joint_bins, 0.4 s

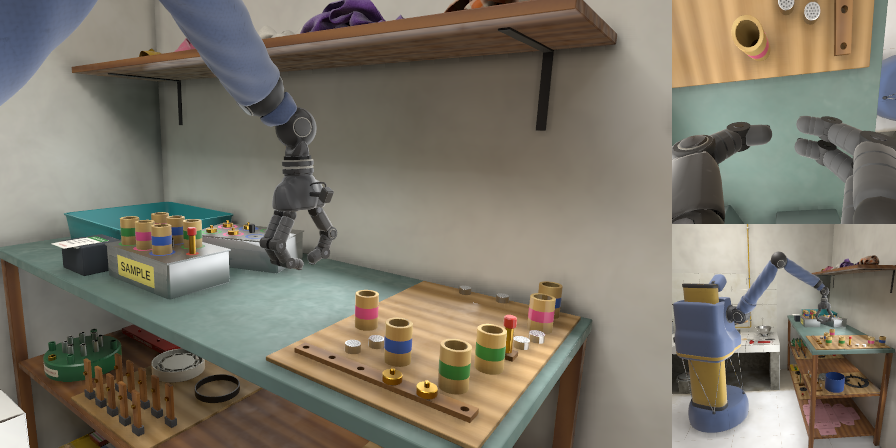R joints 10 144 -51 99 -52 45 -18, 297 -924 112, -5 -4 -100, -22 98 -3, 27, tips 0 -26 159, 15 24 160, -15 24 160. Torso joints 390. Base. Camera -522 -526 372, 85 -49 -19, -50 -87 2

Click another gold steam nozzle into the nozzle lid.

151 139 96 142 129 121 125 46 128 128 128 128 128 128 128 128 128 128 128 128 128
